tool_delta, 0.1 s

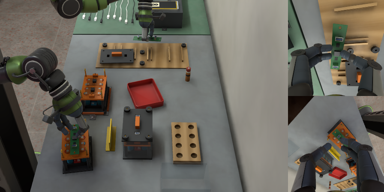R -214 831 731, 0 100 0, -86 0 51, 23, tips 0 -20 145, 12 19 147, -12 20 147. L 15 946 1374, 11 99 6, -20 8 -98, 18, tips 0 18 129, 12 -16 131, -12 -16 131. Base. Camera 1004, 0 69 73, 100 0 0

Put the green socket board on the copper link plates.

R500500500500500500501t500500500i500501500m500501500 L533515487517518549485t500497499i500504498m500504498 B500500500
